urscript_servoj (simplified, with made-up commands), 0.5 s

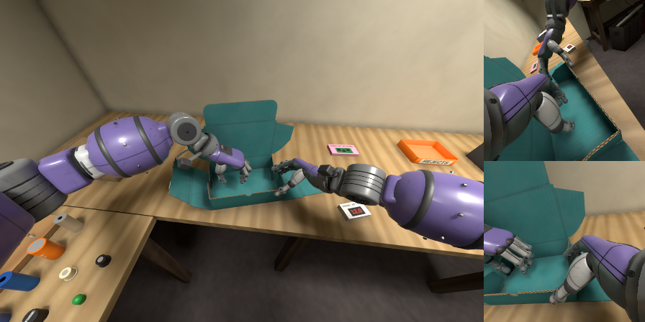R joints 75 67 -75 122 38 -30 95, 470 -111 67, 3 71 -71, 99 -9 -6, 86, tips 15 -2 126, 22 97 126, 3 102 125, -13 99 122. L joints 90 38 -74 100 89 -59 -30, 476 27 63, 0 -1 -100, -11 99 -1, 41, tips 15 -19 124, 21 -75 125, 4 -76 125, -12 -77 121. Torso joints 440. Base. Head 0 46. Camera 163 0 475, 69 0 -72, 0 -100 0
right: servoj([1.3090, 1.1640, -1.3150, 2.1358, 0.6637, -0.5273, 1.6656])
right: rq_move(27)
right: set_thumb([0.015, -0.002, 0.126])
right: set_index([0.022, 0.097, 0.126])
right: set_middle([0.003, 0.102, 0.125])
right: set_ring([-0.013, 0.099, 0.122])
left: servoj([1.5734, 0.6710, -1.2963, 1.7369, 1.5544, -1.0351, -0.5271])
left: rq_move(146)
left: set_thumb([0.015, -0.019, 0.124])
left: set_index([0.021, -0.075, 0.125])
left: set_middle([0.004, -0.076, 0.125])
left: set_ring([-0.012, -0.077, 0.121])
set_torso([0.440])
set_base([0.000, 0.000, 0.0000])
set_head([-0.0013, 0.8044])

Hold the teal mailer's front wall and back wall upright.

right: servoj([1.3105, 1.1607, -1.3157, 2.1337, 0.6670, -0.5298, 1.6651])
right: rq_move(26)
right: set_thumb([0.015, -0.003, 0.126])
right: set_index([0.021, 0.097, 0.126])
right: set_middle([0.004, 0.099, 0.125])
right: set_ring([-0.012, 0.094, 0.122])
left: servoj([1.5841, 0.9029, -1.1417, 1.8445, 1.8230, -1.0707, -0.6825])
left: rq_move(123)
left: set_thumb([0.015, -0.014, 0.124])
left: set_index([0.021, -0.079, 0.125])
left: set_middle([0.004, -0.079, 0.125])
left: set_ring([-0.012, -0.080, 0.121])
set_base([0.000, 0.000, -0.0001])
set_head([0.0002, 0.8038])
